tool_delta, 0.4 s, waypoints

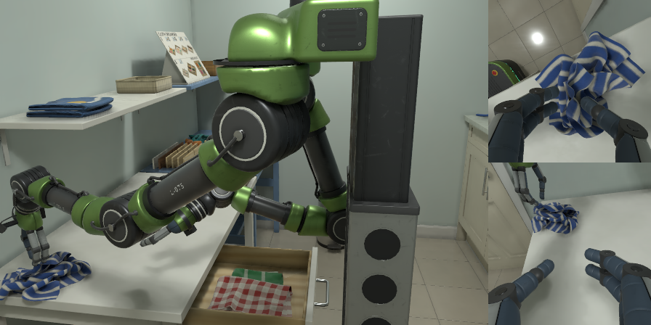R -275 519 1079, -83 53 19, 22 0 98, 40, tips 0 -29 146, 12 28 147, -12 28 147. L -582 549 1042, 0 100 0, -73 0 68, 29, tips 0 23 146, 12 -22 147, -12 -23 147. Base. Camera 1451, -1 28 96, 100 3 0

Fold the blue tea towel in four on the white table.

R500500500500500500501t500500500i500500500m500500500 L502499527499501500499t500499500i500499500m500500500 B500500500
